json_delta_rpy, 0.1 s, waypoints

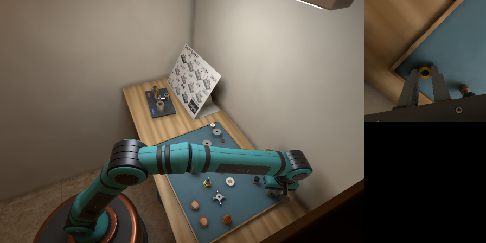R 727 -565 26, -1 0 -100, -67 74 1, 20. Camera 214 -563 825, 46 51 -73, 74 -67 0

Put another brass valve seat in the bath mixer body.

{"arm": {"position": {"x": 0.0, "y": 2.6, "z": 14.5}, "rotation": {"roll": -0.1, "pitch": 0.0, "yaw": 0.0}, "grip": 0.09}}
